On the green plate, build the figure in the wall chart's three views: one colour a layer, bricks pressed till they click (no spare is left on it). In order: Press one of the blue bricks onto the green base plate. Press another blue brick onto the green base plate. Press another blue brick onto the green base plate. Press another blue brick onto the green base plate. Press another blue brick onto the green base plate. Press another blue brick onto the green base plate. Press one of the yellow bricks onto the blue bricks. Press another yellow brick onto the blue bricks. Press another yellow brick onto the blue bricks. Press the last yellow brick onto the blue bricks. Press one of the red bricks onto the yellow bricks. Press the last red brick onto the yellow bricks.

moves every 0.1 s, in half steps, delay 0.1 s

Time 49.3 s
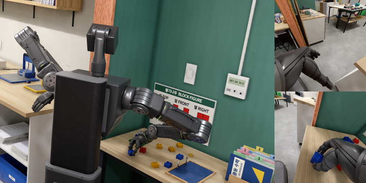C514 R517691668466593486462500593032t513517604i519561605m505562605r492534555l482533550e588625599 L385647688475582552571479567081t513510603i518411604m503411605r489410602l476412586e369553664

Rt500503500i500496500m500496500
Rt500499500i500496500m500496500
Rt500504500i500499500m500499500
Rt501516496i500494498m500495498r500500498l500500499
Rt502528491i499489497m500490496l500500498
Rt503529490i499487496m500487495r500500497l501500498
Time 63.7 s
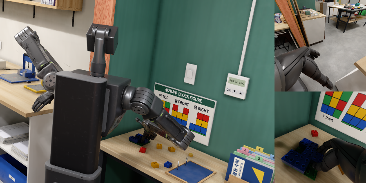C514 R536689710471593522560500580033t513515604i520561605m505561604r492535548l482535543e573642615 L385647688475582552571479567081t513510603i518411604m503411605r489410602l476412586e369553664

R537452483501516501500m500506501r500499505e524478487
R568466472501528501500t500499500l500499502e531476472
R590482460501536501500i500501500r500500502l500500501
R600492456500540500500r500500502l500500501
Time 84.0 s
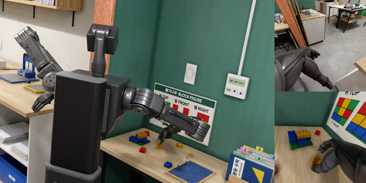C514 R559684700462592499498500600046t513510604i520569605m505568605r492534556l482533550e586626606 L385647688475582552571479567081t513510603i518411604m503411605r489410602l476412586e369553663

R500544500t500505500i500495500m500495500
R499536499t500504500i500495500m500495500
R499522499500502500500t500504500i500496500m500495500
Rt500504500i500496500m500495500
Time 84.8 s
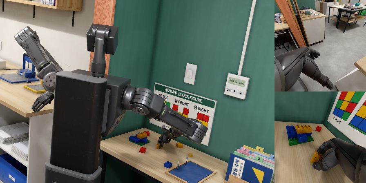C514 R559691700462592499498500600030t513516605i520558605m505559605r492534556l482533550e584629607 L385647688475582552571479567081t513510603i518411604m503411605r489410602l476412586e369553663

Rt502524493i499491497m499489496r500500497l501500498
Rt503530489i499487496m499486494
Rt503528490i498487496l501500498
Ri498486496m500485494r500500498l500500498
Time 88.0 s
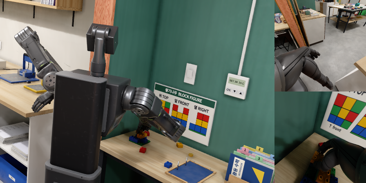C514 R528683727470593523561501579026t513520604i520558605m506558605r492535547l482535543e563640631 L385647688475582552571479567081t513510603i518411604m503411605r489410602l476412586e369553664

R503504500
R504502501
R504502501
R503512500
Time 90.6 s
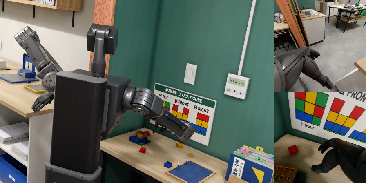C514 R561677720478592532584501555047t512509604i520568605m505569605r492534555l482533550e576635620 L385647688475582552571479567081t513510603i518411604m503411605r489410602l476412586e369553663

R631504464501540499500e524488470
R627510466500538500500e518490476
R606516473500536500500
R578524479500530500500
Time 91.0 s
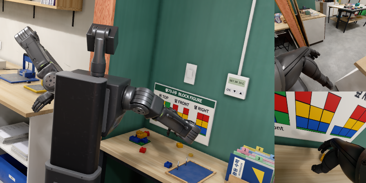C514 R583678714486592536594500535047t512509604i520568605m505569605r492534555l482533550e579633615 L385647688475582552571479567081t513510603i518411604m503411605r489410602l476412586e369553663

R547526487
R521526493
R506518497500504497500
hold
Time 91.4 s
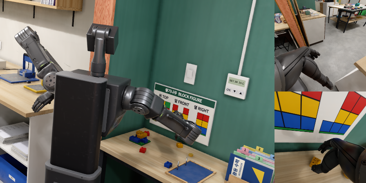C514 R591683713490592537597501525047t512509604i520568605m505569605r492534555l482533550e578634615 L385647688475582552571479567081t513510603i518411604m503411605r489410602l476412586e369553664

hold
R499500499500500500500
hold
R500498497
R500508497t500505500i500495500m500496500
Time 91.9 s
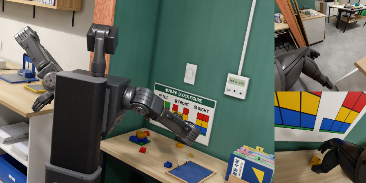C514 R591684713491592537597500524047t512509604i520568605m505569605r492534555l482533550e578635615 L385647688475582552571479567081t513510603i518411604m503411605r489410602l476412586e369553664

R500526497
R499540499t500505500i500495500m500495500
R499540499t500504500i500495500m500496500
R499530499t500504500i500495500m500496500
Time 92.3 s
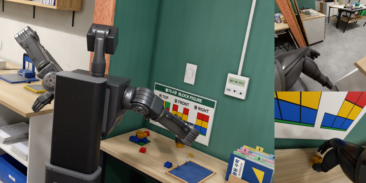C514 R591689713491592537597500524036t513515604i520562605m505564605r492534555l482533550e577637615 L385647688475582552571479567081t513510603i518411604m503411605r489410602l476412586e369553664

Rt500504500i500495500m500496500
Rt500504500i500495500m500496500
R500500497t500499500i499500500m500496500
Ri500501500m500496500
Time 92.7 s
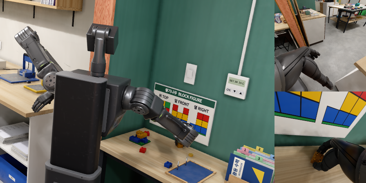C514 R591691713491592537597500524030t513517605i520559606m505559605r492534555l482533550e576638615 L385647688475582552571479567081t513510603i518411604m503411605r489410602l476412586e369553664

Rt500506499i500496499m500499500
Rt501519496i499490498m500495498r500500498l500500498
Rt503529491i498486496m499490496
Rt503530490i498485496m499487495r500500497l501500498
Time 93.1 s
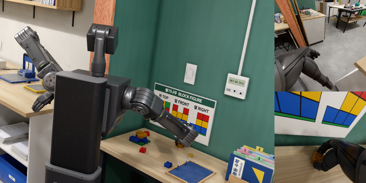C514 R591691712491592537597500524027t512519604i520558605m505558605r492534554l482533549e576638615 L385647688475582552571479567081t513510603i518411604m503411605r489410602l476412586e369553664

Rt503529489i498484495m499486495l501500498
R499494499r500500498
R496468499500492500500r500500498l500500498
R487438499500484500500r500500498l500500498
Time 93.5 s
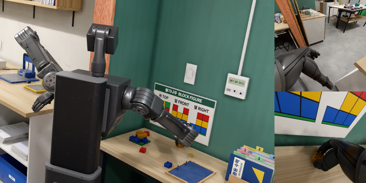C514 R590690712491592537597500525026t513520604i519558605m504558605r492534551l482533547e576637615 L385647688475582552571479567081t513510603i518411604m503411605r489410602l476412586e369553664

R460418497500472500500e530466484
R428418496500464500500r500500498l500500498e527468484
R395442494500458500500e517480489
R374468496500456500500
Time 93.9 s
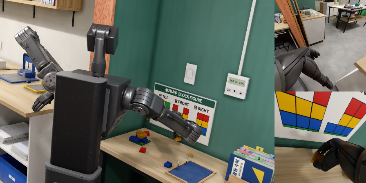C514 R581677712485592535591499542026t513520604i519558605m504558605r492534549l482533544e581632612 L385647688475582552571479567081t513510603i518411604m503411605r489410602l476412586e369553664

R361490495499454501500r499501498l500501499
R357498496499454501500
R357500496500454503500
R360498496501454501500e482514521
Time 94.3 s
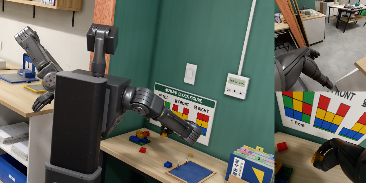C514 R557676712476593529577500564026t513520604i519558605m504558605r491535548l482534543e579634613 L385647688475582552571479567081t513510603i518411604m503411605r489410602l476412586e369553664

R371494496501458501500e484510524
R393490494500464500500
R429498497500476500500
R466510497
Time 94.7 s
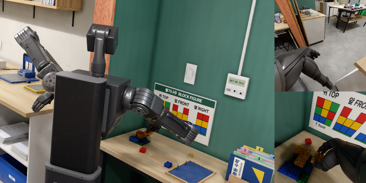C514 R538675711471593524562499579026t513520604i519558605m504558605r491535547l482534543e576636617 L385647688475582552571479567081t513510603i518411604m503411605r489410602l476412586e369553663

R489512497
hold
hold
hold
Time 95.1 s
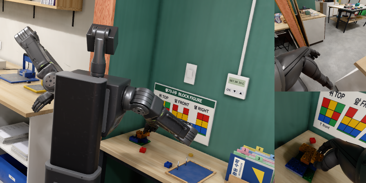C514 R537677711470592523560499580026t513520604i519558605m504558605r491535547l482534543e576637617 L385647688475582552571479567081t513510603i518411604m503411605r489410602l476412586e369553663

hold
R501506499
R503514500500498503500
R501520499
R500522500500498500500t502528490r500501499l500501499
R497520500
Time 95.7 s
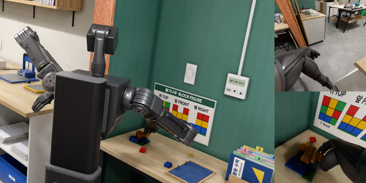C514 R537679711469592523560500580026t513520604i519558605m504558605r491535547l482534543e575638616 L385647688475582552571479567081t513510603i518411604m503411605r489410602l476412586e369553663

R494520500
R494518500
R497516500
R500510500
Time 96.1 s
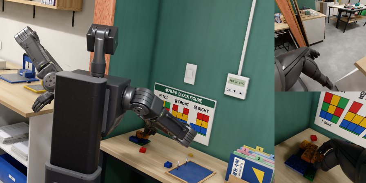C514 R536683712469592523559500580026t512520604i519558605m504558605r491536547l482535542e574639617 L385647688475582552571479567081t513510603i518411604m503411605r489410602l476412586e369553663

R503504500
R503502500
R504502501
R501512501
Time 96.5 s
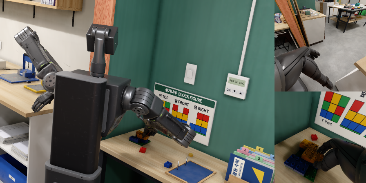C514 R537684712469592523559500580026t512520604i519558605m504558605r491536547l482535542e574639617 L385647688475582552571479567081t513510603i518411604m503411605r489410602l476412586e369553663

R500520500
R500522497
hold
hold
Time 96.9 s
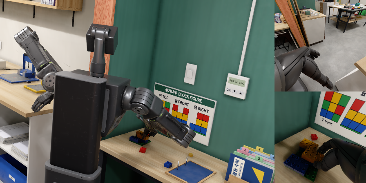C514 R537685712469592523559499580026t512520604i519558605m504558605r491536547l482535542e574640617 L385647688475582552571479567081t513510603i518411604m503411605r489410602l476412586e369553664

hold
R499506499t500515496i499492498m500493498
R499498499t499500500i500500501m500500501
R499496499t500499500i500501500m500501500
Rt500499500i500502500m500501500
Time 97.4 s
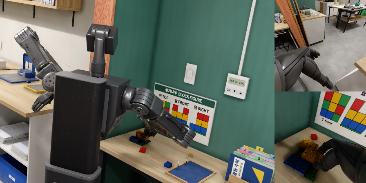C514 R537685712469592523559500580029t512517604i520559606m505559605r491536547l482535542e574640617 L385647688475582552571479567081t513510603i518411604m503411605r489410602l476412586e369553663

R500496497t500499499i500502499m500502499
R500492497t500498500i500503500m500503500
R500472497t500492500i500508500m500508500r500500501l500499503
R501450493i500508500m500508500r500499505l500499502e514476503
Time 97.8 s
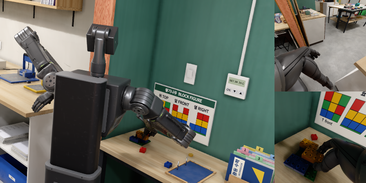C514 R537684712469592523559500580036t512514604i520563605m505563605r491535547l481535543e574640617 L385647688475582552571479567081t513510603i518411604m503411605r489410602l476412586e369553663

R499444465500492500500r500499504l501498505
R493452431500482500500t500498500r500499506l500499502
R491472401500474500500m501501500l501498503
R490488385500472500500r500499504l501499502
